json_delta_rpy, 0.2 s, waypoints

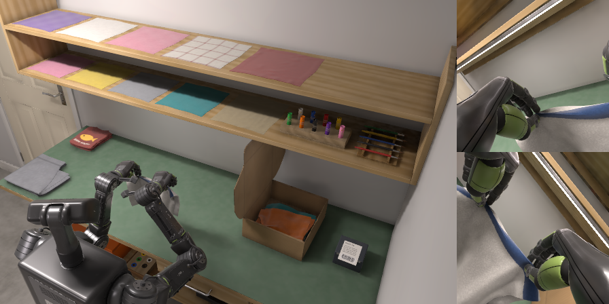R 543 41 326, 52 -1 -85, 79 37 48, 0, tips 18 45 122, 21 61 125, 4 57 124, -12 55 122, -27 56 109. L 541 189 331, 53 -1 -85, -79 -36 -49, 1, tips 14 -43 122, 21 -58 124, 4 -59 124, -13 -55 121, -28 -57 109. Base. Camera -427 -761 1384, 72 38 -58, 47 -88 0

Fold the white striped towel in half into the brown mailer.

{"right": {"position": {"x": -0.6, "y": 0.7, "z": 0.3}, "rotation": {"roll": -0.2, "pitch": -0.1, "yaw": 0.0}, "thumb": {"thumb_x": -1.3, "thumb_y": 10.3, "thumb_z": -4.5}, "index": {"index_x": -0.6, "index_y": -11.0, "index_z": -3.8}, "middle": {"middle_x": 0.3, "middle_y": -3.1, "middle_z": -1.5}, "ring": {"ring_x": 0.5, "ring_y": 0.8, "ring_z": 0.0}}, "left": {"position": {"x": -0.4, "y": 1.6, "z": 0.6}, "rotation": {"roll": -0.2, "pitch": -0.1, "yaw": 0.1}, "grip": 0.00, "thumb": {"thumb_x": 3.9, "thumb_y": -12.1, "thumb_z": -5.2}, "index": {"index_x": -0.6, "index_y": 8.1, "index_z": -3.0}, "middle": {"middle_x": 0.3, "middle_y": 3.4, "middle_z": -1.3}, "ring": {"ring_x": 0.0, "ring_y": -0.7, "ring_z": 0.0}, "little": {"little_x": 0.4, "little_y": -0.8, "little_z": 0.0}}, "base": {"forward": 2.2, "left": -10.1, "turn_left": 0.8}}
